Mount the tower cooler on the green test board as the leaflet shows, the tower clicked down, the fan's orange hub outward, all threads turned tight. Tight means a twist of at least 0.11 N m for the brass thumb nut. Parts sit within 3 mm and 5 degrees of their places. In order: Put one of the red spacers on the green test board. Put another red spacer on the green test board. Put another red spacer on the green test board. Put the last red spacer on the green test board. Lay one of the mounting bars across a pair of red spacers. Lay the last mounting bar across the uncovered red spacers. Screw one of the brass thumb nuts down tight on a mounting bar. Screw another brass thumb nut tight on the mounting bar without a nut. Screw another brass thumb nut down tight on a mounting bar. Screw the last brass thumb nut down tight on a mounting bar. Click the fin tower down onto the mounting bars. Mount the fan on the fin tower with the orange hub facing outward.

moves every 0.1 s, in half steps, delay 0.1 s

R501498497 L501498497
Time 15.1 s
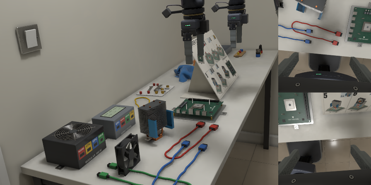C517 R597558572500600500546500589110e666489536 L542553499500600500546500589110e579491430

R501494497 L501494497
R501482497e500484500 L501484497e500484500
R502466499e500466500 L502468499e500466500
R502452499e500454500 L502452499e500454500
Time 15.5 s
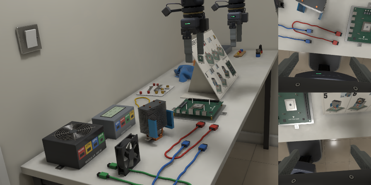C517 R597556572500600500546500589110e666489536 L542550499500600500546500589110e579490430

R502446499e500456500 L502446496e500456500
R501446497e500456500 L501446497e500456500
R501454497e500456500 L501452497e500456500
R502456496e500456500 L502456499e498456501
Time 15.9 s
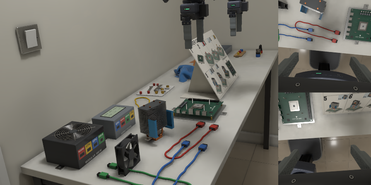C517 R597545572500600500546500589110e666479536 L542540499500600500546500589110e579480430

R501454497e500456500 L502454499e500456500
R501454497e500456500 L501454497e500456500
R502456499e497456499 L501456497e500456500
R502464499e497458499 L501464497e498458501
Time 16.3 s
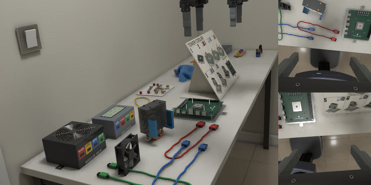C517 R597536572500600500546500589110e666470536 L542530499500600500546500589110e579471430

R501476497e498464501 L501478497e498464501
hold
hold
L502498499
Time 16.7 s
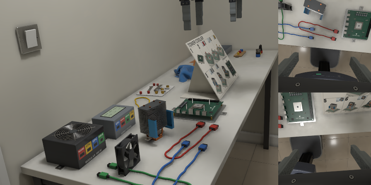C517 R597532572500600500546500589110e666463536 L542527499500600500546500589110e579464430

hold
hold
B501498501
B504491506
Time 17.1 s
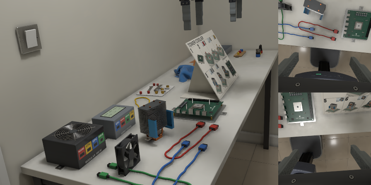C517 R597532572500600500546500589110e666463536 L542527499500600500546500589110e579464430

B510480513
B516467521
B521458527
B525449533
